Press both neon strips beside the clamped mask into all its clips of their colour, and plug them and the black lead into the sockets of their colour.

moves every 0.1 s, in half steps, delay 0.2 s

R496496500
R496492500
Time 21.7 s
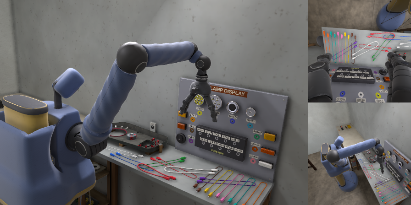C516 R566607589500600500420500560152t500408677i515590678m485590678e484529514

R496482500e506488498
R496466500e506472496
R496452500e506460498
R496446500e502456504
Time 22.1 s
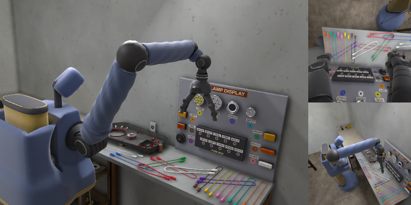C516 R566605589500600500420500560152t500408677i515590678m485590678e484527514

R496446500e502456504
R498452500e504460502
R498458500e506462498
R496458500e508464497
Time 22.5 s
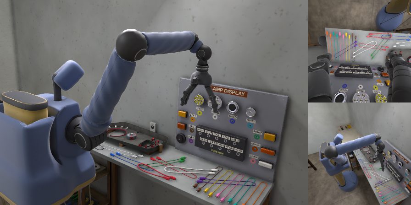C516 R566595589500600500420500560152t500408677i515590678m485590678e483517515

R496456498e506462498
R496456498e506462500
R496460500e508464497
R496470502e513470491
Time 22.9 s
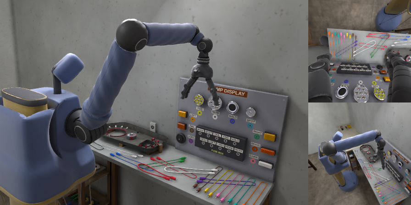C516 R566585589500600500420500560152t500408677i515590678m485590678e483508515

R496484500e511486493
hold
hold
hold
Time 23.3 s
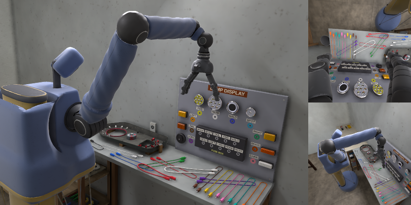C516 R566580589500600500420500560152t500408677i515590678m485590678e484501514

hold
R496496500
B497502505
B491507514
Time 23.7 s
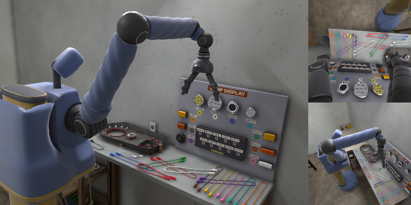C516 R566580589500600500420500560152t500408677i515590678m485590678e484501514

B484513525
B477518535
B470522545
B464525554
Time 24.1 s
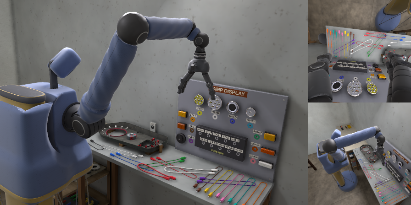C516 R560580598500600500417500555152t500408677i515590678m485590678e482501517

B459529562
B454532568
B451534573
B449535577
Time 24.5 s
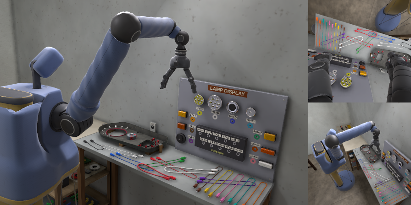C516 R537580623500600500408500540152t500408677i515590678m485590678e475501529

B448536577
B448536578
B449535577
B451534574
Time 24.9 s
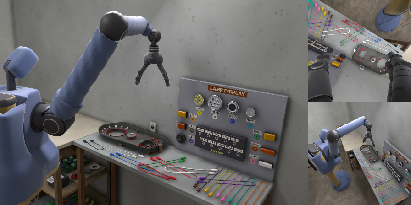C516 R500580650500600499402500518152t500408677i515590678m485590678e462501545

B454533569
B458530563
B463526556
B468522547
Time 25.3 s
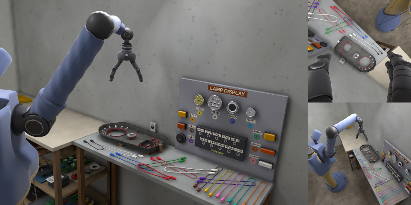C516 R460580668500600499400500496152t500408677i515590678m485590678e446501557

B475518537
B482514528
B489509517
hold
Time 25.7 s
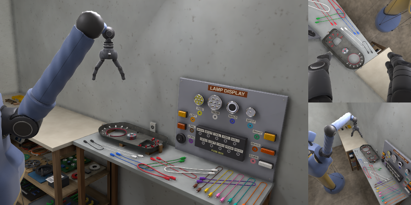C516 R435580673500600500402500482152t500408677i515590678m485590678e434501563

hold
hold
hold
hold
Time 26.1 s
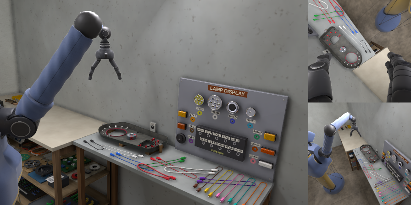C516 R431580674500600500402500480152t500408677i515590678m485590678e432501563

hold
hold
hold
hold
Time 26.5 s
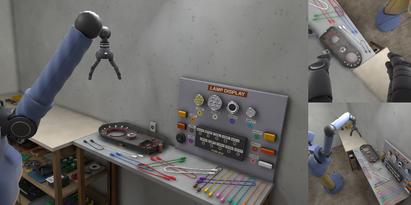C516 R431580674500600500402500480152t500408677i515590678m485590678e432501563

hold
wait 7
R498498496t500501500i500499500m500499500
R511506493500498500500t500509500i500491500m500491500
R527516490502494500500t500512500i500488500m500488500e507504490
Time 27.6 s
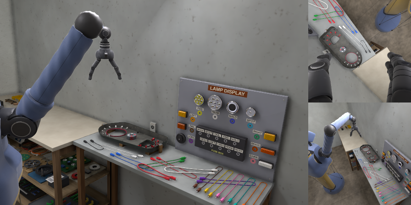C516 R431580674500600500402500481152t500408677i515590678m485590678e432501563

R547528481502490500500t500511500i500489500m500489500e514508479
R566538473502486498500t500509499i500490499m500490499e530522474
R581548468502484498500t500507500i500489500m500489500e542534471
R589552466502484498500t500506500i500489500m500489500e544536471
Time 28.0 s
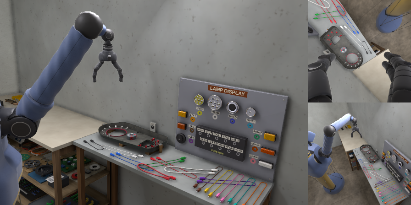C516 R437584672500600500403500476136t500420677i515579679m485579679e433502560

R591550467502482498500t500506500i500488500m500488500e542534471
R589550466504482498500t500507500i500489500m500489500e540534473
R587552466504482498500t500507500i500489500m500489500
R589550464502482496500t500508500i500488500m500488500
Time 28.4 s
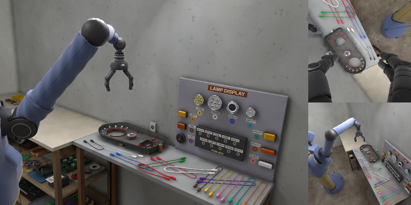C516 R457596666500600502407500464115t500428677i515566678m485566678e442509553

R591550465502482496500t500508500i500488500m500488500
R591552467502482496500t500509500i500488496m500488496
R591552467502482496500t500509500i500488490m500488490
R591552465502482496500t500509499i500488484m500488484
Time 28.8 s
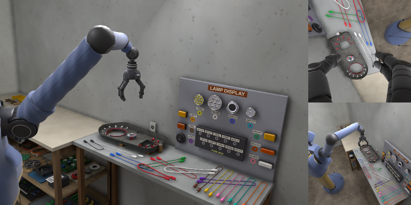C516 R477608658500600504413501451092t500437677i515552678m485552678e449516547

R589552464502482496500t500509500i500489486m500489486
R591550465502484496500t500511493i500490491m500490491
R591550467502484496500t500512489i500490497m500490497
R591550467502482496500t500512485i500491499m500491499e536544497
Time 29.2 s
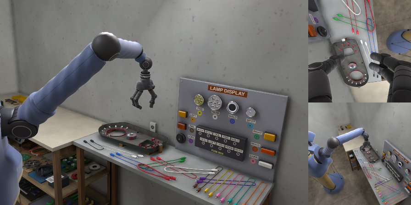C516 R497621651500600505421503439065t500448676i515535664m485535664e455523543

R591552467502482496500t500513487i500494499m500494499
R591552467502482496500t500510492i500495499m500495499
R591550467502482494500t500508497i500497500m500497500
R591550467502482494500t500505499
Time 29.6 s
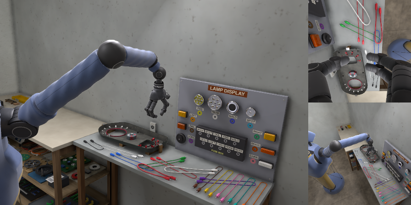C516 R517633644499600507429505429039t500464662i515525660m485525660e461530542

R591552467502482494500t500505500
R591552467502482496500t500503500
R591550467502482496500t500504499i500498499m500498499
R591550469502484494500t500503500i500499500m500499500
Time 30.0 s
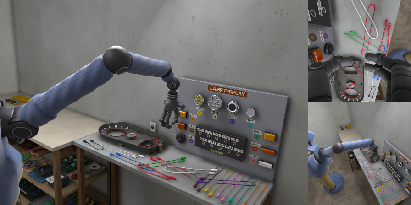C516 R537645637500600509440507420028t500472658i515522660m485522660e466536544

R591550469504484494500t500502499i500498499m500498499
R591552467504482494500t500504499i500497499m500497499e531544542
R591552467502482494500t500501500i500501500m500501500e533548549
R591550467502482494500t500500501
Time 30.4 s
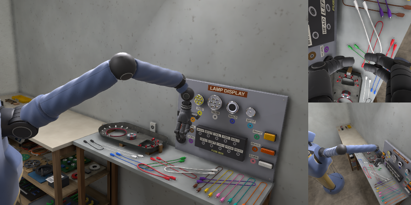C516 R558657630500599511451509413023t500476658i515521660m485521660e471543549

R593550467502482494500
R591550467502482494500
R586552470502484494500
R578552472502484494500
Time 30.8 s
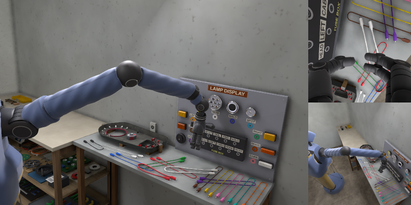C516 R578669622500599513465512407022t500477658i515522660m485522660e477553558

R566554475502484494500
R554554480502484494500
R543552485502486494500
R533546488500488496500
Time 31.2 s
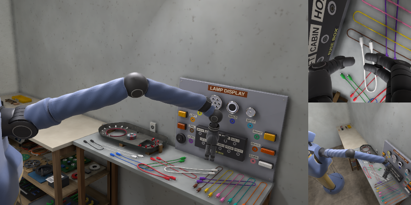C516 R595682616501599514477514404023t500477658i515522660m485522660e484568566

R523532492500492496500
R513518493500496496500
R504504496
hold
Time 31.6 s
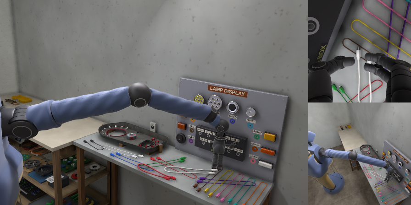C516 R604693614501599515486515402023t500477658i515522660m485522660e487580571

hold
hold
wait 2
R496496498
R494494498
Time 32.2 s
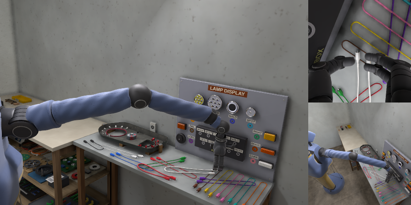C516 R604694613502599515487515402023t500477658i515522660m485522660e488581571

hold
hold
hold
R490502493496496500500
